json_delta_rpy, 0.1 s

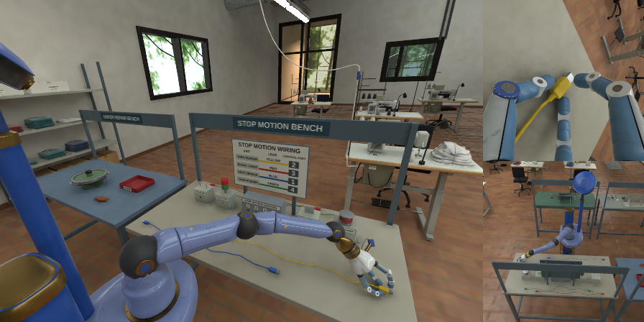R 456 -671 881, -5 -71 -70, -89 -30 36, 30, tips 0 -22 146, 21 12 146, -20 12 146. Base. Camera -237 -474 1604, 84 40 -37, 42 -91 -5

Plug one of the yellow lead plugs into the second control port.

{"arm": {"grip": 0.13, "thumb": {"thumb_x": 0.0, "thumb_y": 3.1, "thumb_z": -0.4}, "index": {"index_x": -2.0, "index_y": -1.0, "index_z": -0.4}, "middle": {"middle_x": 2.1, "middle_y": -1.5, "middle_z": -0.3}}}
